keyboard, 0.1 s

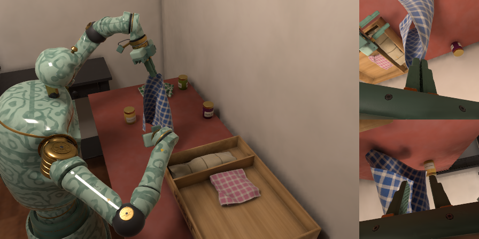R -114 772 922, -29 56 78, -93 0 -36, 36. L -109 557 1054, 34 94 -6, 36 -7 93, 2. Base. Camera 906, 0 60 80, 100 1 0

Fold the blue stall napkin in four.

R> a8 f2 w11 i1
